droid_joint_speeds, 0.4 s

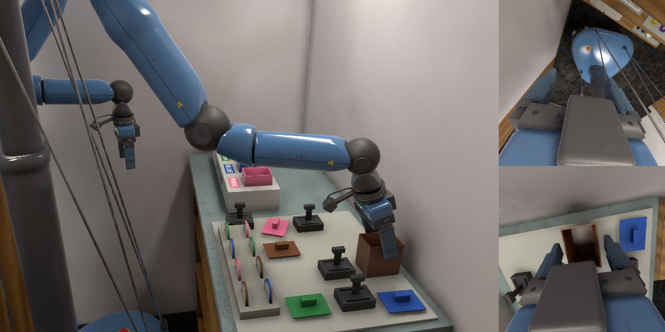R joints 35 27 63 7 -72 -21, 577 -530 83, 33 -9 -94, -25 -97 0, 80. L joints -4 -45 130 0 -85 4, 165 209 64, 0 0 -100, 0 -100 0, 94. Torso joints 830. Base. Camera -62 -1143 617, 41 82 -40, 90 -44 2

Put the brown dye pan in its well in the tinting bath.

[0.00, 0.00, -0.01, 0.00, 0.00, 0.00, 0.67, -0.01, 0.00, 0.00, 0.00, 0.00, 0.01, 0.00, 0.000, 0.000, 0.000, 0.000]
